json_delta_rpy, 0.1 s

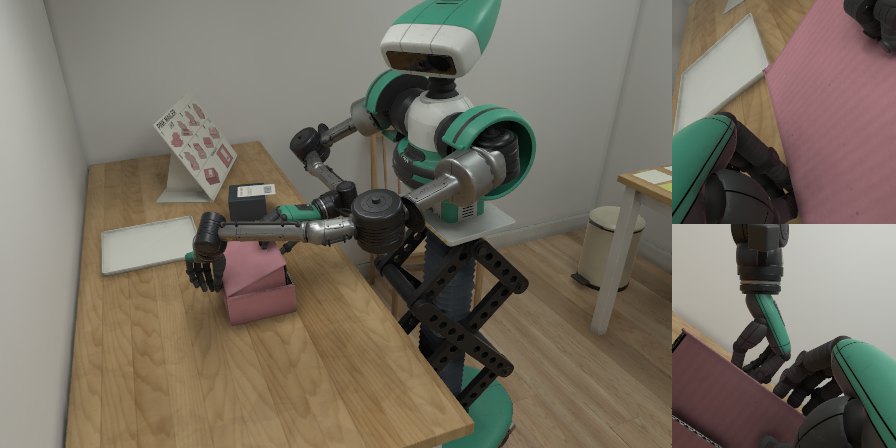R 458 -5 961, 65 5 -76, 75 7 66, 33, tips 15 24 124, 21 72 125, 4 72 125, -13 70 122, -27 72 109. L 603 25 910, 0 0 -100, -9 100 0, 0, tips 15 -42 123, 22 -51 126, 4 -49 125, -13 -51 122, -28 -53 109. Base. Camera 685 1074 1605, -30 -83 -47, -94 35 -2

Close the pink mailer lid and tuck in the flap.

{"right": {"position": {"x": -0.6, "y": 0.4, "z": -0.7}, "grip": 0.40, "thumb": {"thumb_x": -0.1, "thumb_y": -0.5, "thumb_z": -1.0}}}
